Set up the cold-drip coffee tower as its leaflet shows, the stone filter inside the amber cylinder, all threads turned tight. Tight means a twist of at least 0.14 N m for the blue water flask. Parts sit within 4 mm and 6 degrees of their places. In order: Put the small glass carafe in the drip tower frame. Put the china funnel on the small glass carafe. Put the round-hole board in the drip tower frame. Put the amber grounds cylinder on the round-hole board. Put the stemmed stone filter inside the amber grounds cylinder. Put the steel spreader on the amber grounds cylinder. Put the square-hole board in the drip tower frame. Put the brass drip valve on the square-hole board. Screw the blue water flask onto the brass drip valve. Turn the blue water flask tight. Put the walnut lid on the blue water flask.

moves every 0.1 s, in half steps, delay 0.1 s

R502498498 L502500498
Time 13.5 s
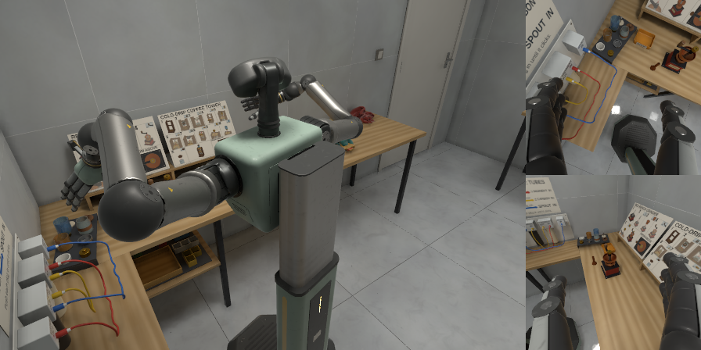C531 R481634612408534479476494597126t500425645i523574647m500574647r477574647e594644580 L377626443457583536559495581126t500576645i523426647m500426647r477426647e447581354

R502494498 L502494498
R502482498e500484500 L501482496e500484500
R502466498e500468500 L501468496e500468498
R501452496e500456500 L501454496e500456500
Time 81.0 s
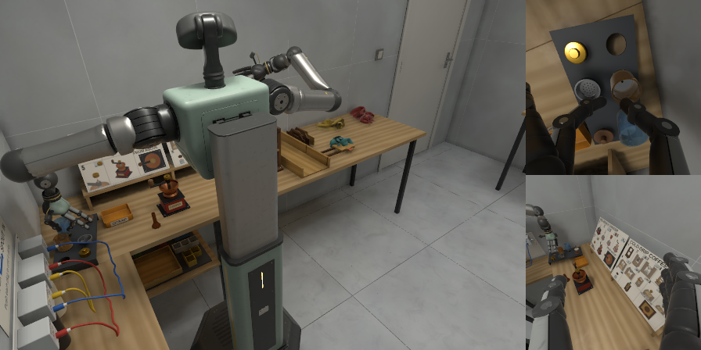C531 R466608648406534497494494600126t500425645i523574647m500574647r477574647e572618595 L291713502494600499402494483017t500518644i523397629m500483647r477398629e330609446

hold
hold
L500516500498500500500
L500534502
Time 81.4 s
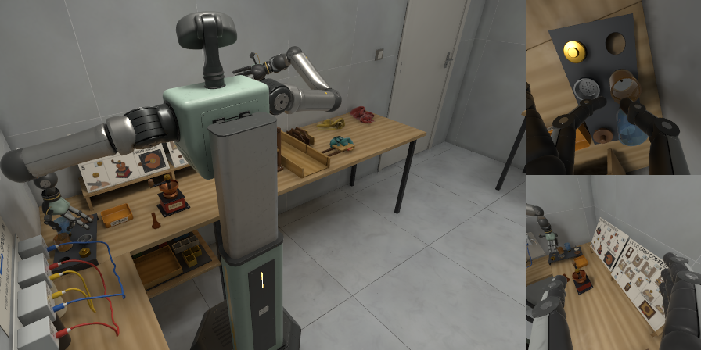C531 R466608648406534497494494600126t500425645i523574647m500574647r477574647e572618595 L290713502493600499402493483017t500518644i523397629m500483647r477398629e330609447

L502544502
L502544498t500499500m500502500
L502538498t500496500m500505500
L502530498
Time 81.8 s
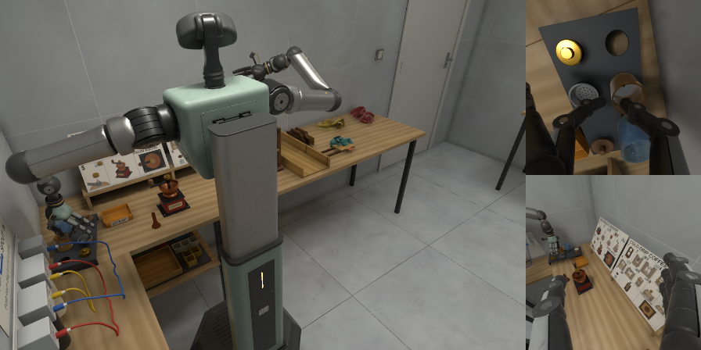C531 R466608648406534497494494600126t500425645i523574647m500574647r477574647e572618595 L290721503494600498402493483017t500518644i523397629m500483647r477398629e329613450

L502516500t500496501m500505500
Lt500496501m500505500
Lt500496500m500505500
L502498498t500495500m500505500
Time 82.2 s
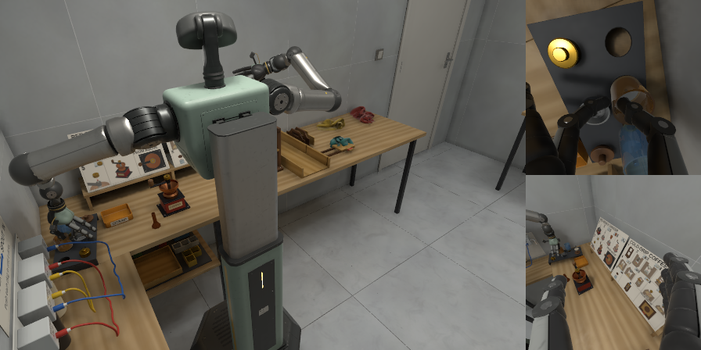C531 R466608648406534497494494600126t500425645i523574647m500574647r477574647e572618595 L290726503493600498402493483007t500514645i523397629m500489647r477398629e329615452

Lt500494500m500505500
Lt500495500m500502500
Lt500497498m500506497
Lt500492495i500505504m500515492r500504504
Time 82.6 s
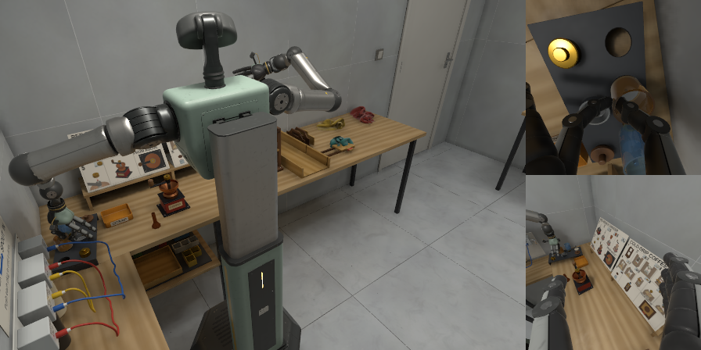C531 R466608648406534497494494600126t500425645i523574647m500574647r477574647e572618595 L290725503493600498402493483000t500509646i523397629m500492648r477398629e329615451

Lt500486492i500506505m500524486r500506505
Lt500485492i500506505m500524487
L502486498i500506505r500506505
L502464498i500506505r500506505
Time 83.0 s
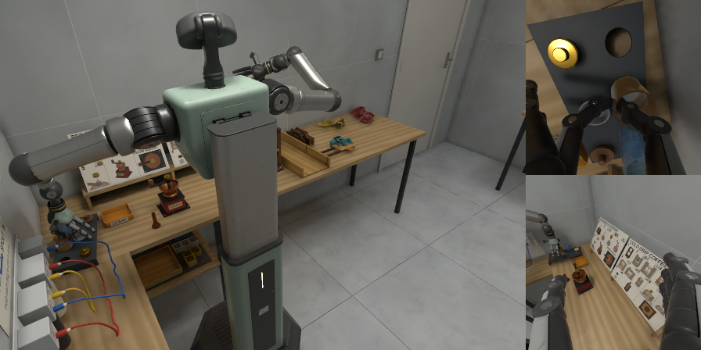C531 R466608648406534497494494600126t500425645i523574647m500574647r477574647e572618595 L290725502494600498402493483000t500509644i523403634m500494646r477403634e329615451

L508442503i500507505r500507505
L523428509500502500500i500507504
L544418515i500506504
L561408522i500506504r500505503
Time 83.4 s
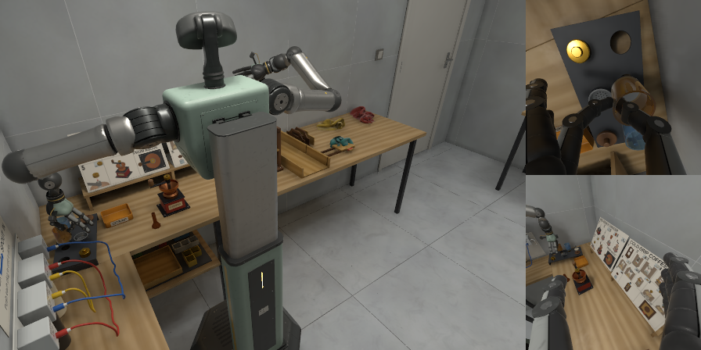C531 R466608647406534497494494600126t500425645i523574647m500574647r477574647e572618595 L294713504493600499402493484000t500509644i523411640m500494646r477411639e330610448

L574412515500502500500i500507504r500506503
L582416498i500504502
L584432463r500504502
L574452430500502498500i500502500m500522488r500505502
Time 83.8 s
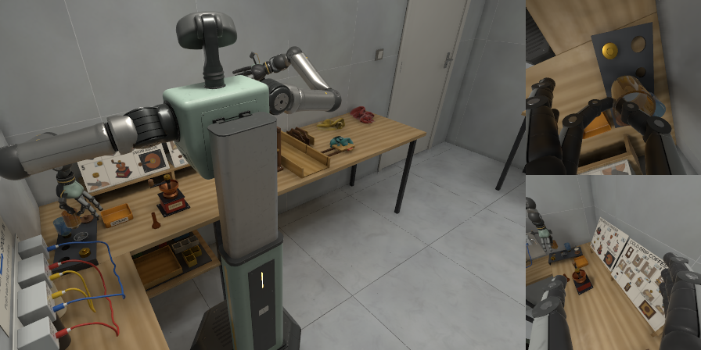C531 R466608648406534497494494600126t500425645i523574647m500574647r477574647e572618595 L310694505493600499401493485000t500509644i523418643m500494646r477416642e331603440

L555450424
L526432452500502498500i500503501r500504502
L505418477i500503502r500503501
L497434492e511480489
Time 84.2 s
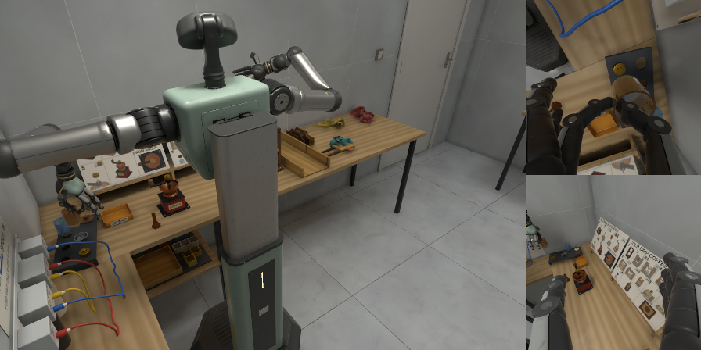C531 R467607647406534497494494600126t500425645i523574647m500574647r477574647e572618595 L319682493493600499401493486000t500509644i523420644m500494646r477421644e338593427

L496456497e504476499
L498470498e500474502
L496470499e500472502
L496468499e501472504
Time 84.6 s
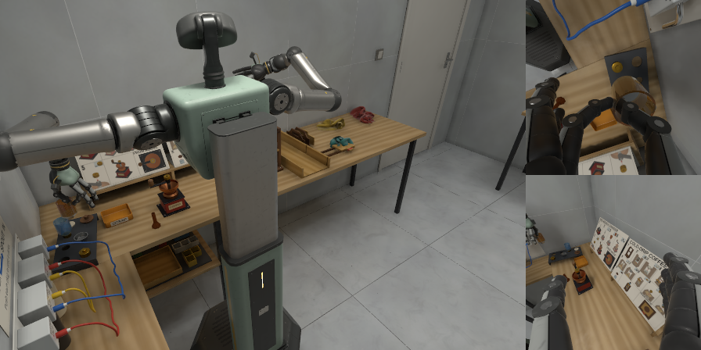C531 R466608648406534497494494600126t500425645i523574647m500574647r477574647e572618595 L318672492493600498401493487000t500509644i523422645m500494646r477423645e339587425

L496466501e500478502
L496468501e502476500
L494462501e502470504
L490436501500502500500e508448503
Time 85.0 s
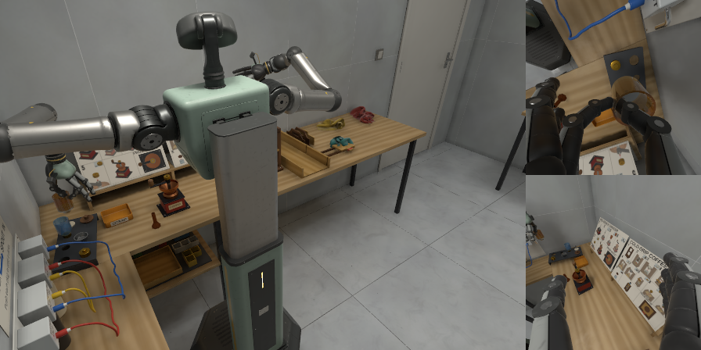C531 R466608647406534497494494600126t500425645i523574647m500574647r477574647e572618595 L317665493493600499401493487000t500509644i523422646m500494646r477423645e340581426

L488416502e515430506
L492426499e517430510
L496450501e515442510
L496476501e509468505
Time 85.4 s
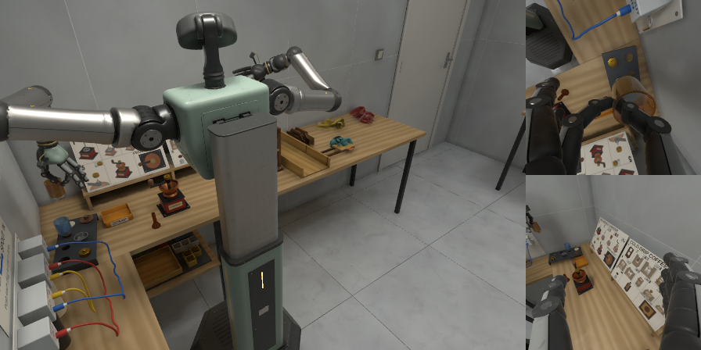C531 R467608648406534497494494600126t500425645i523574647m500574647r477574647e572618595 L315650494493600499401493488000t500509644i523422646m500494646r477423645e343568427

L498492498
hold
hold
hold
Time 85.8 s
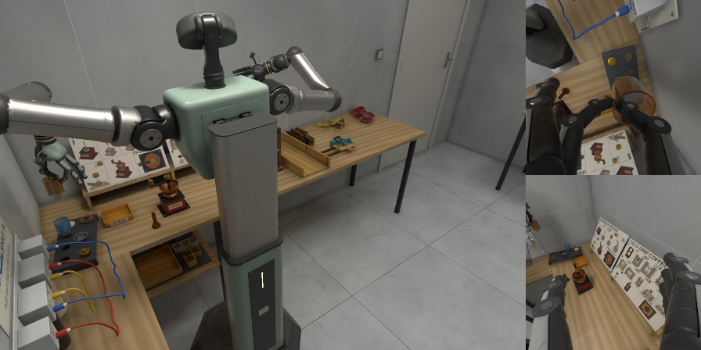C531 R466608648406534497494494600126t500425645i523574647m500574647r477574647e572618595 L314649494493600499401493488000t500509644i523422646m500494646r477423645e344564428

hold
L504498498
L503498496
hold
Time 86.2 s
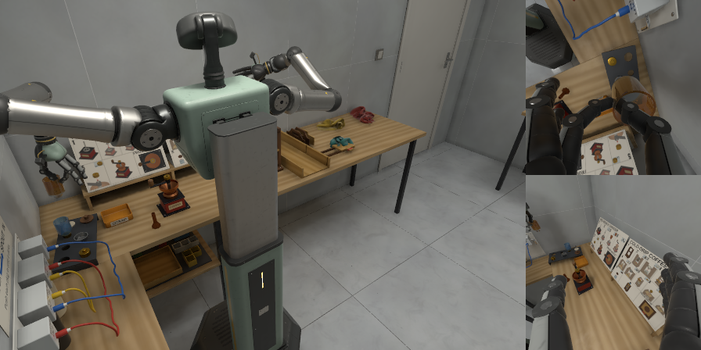C531 R467608648406534497494494600126t500425645i523574647m500574647r477574647e572618595 L315649494493600499401493488000t500509644i523422646m500494646r477423645e344564428

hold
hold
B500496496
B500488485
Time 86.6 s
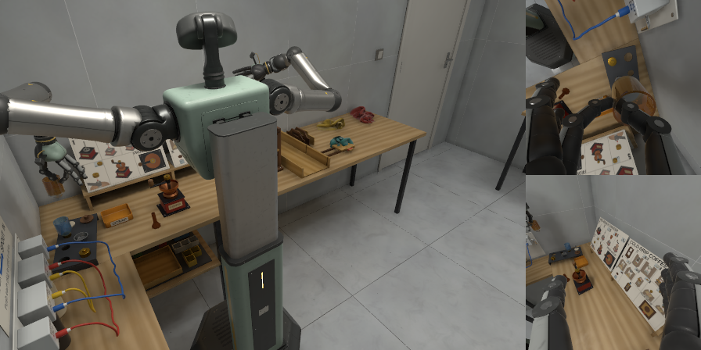C531 R467608648406534497494494600126t500425645i523574647m500574647r477574647e572618595 L315649494493600499401493488000t500509644i523422646m500494646r477423645e344564427

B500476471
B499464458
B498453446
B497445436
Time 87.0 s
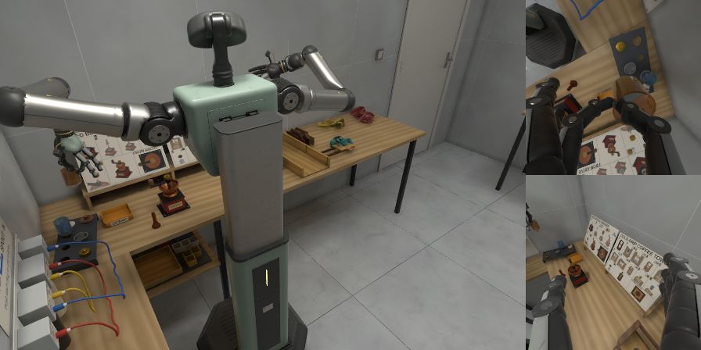C531 R491607653406535506504494600126t500425645i523574647m500574647r477574647e588618591 L325649515494600500400494498000t500509644i523422646m500494646r477423645e347564443

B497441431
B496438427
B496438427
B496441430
